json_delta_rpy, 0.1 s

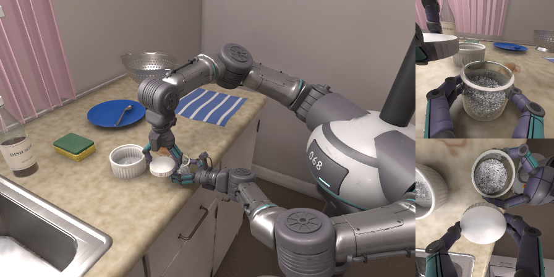R 423 -147 75, 0 0 -100, -87 50 0, 50, tips 0 -33 96, 8 28 97, -8 29 97. L 380 -186 24, 69 -71 -15, -72 -69 0, 51, tips 0 33 95, 8 -30 96, -8 -30 96. Camera 482 349 485, -26 -79 -56, -96 29 4

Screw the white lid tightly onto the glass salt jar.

{"right": {"position": {"x": -12.3, "y": -12.5, "z": -0.9}, "grip": 0.43}, "left": {"grip": 0.44}}
